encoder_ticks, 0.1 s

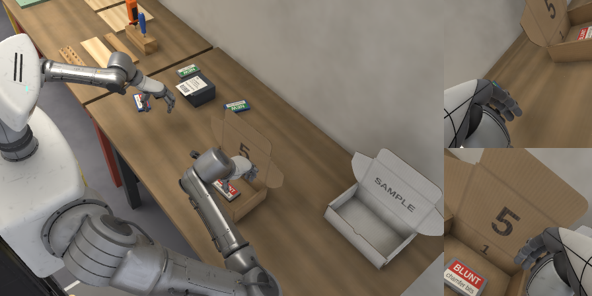R joints 38 37 -62 127 15 -93 75, 548 -89 155, 2 0 -100, 100 7 2, 68, tips 12 9 134, 25 93 136, 7 93 135, -11 93 131. L joints 9 69 -29 119 56 -46 11, 538 373 114, 1 -2 -100, -84 54 -2, 68, tips 12 -9 134, 25 -92 135, 6 -95 135, -11 -95 131. Torso joints 794. Base. Camera 61 -603 1176, 41 49 -77, 79 -61 3
2482,2474,1347,3489,2214,990,2896,68,12,9,134,25,93,136,7,93,135,-11,93,131,2154,2835,1717,3405,2690,1521,2170,68,12,-9,134,25,-92,135,6,-95,135,-11,-95,131,794,0,0,2048

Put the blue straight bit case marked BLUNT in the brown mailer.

2482,2473,1347,3488,2215,989,2895,68,11,9,134,25,94,135,7,93,135,-11,92,131,2125,2862,1742,3347,2722,1565,2150,69,12,-8,134,25,-94,135,6,-94,135,-11,-95,131,794,0,0,2048
